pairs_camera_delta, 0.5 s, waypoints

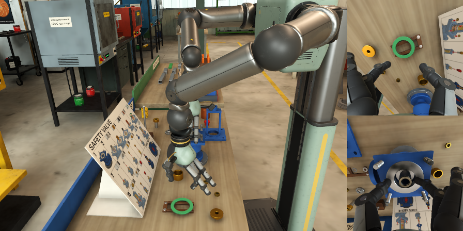R 73 68 1116, 2 92 40, -9 40 -91, 51, tips 0 -41 145, 23 97 134, 0 28 145, -23 94 136. L 27 218 877, 4 91 41, -86 -17 48, 64, tips 0 42 145, 23 -103 129, 0 -40 146, -23 -101 130. Base. Camera 1434, -4 -91 -40

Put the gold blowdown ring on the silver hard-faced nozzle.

R: position x=+15 y=-86 z=+30 rotation rx=+0.2 ry=+7.1 rz=+3.3 grip=+3 thumb thumb_x=+0 thumb_y=+4 thumb_z=+0 index index_x=+0 index_y=+6 index_z=-5 middle middle_x=+0 middle_y=+7 middle_z=+1 ring ring_x=+0 ring_y=+8 ring_z=-7 | L: position x=-8 y=-37 z=+116 rotation rx=-0.1 ry=-4.2 rz=-1.8 grip=-1 thumb thumb_x=+0 thumb_y=+0 thumb_z=+0 index index_x=+0 index_y=+0 index_z=+0 middle middle_x=+0 middle_y=+0 middle_z=+0 ring ring_x=+0 ring_y=-1 ring_z=-1 | base forward=+0 left=+0 turn_left=+0.0
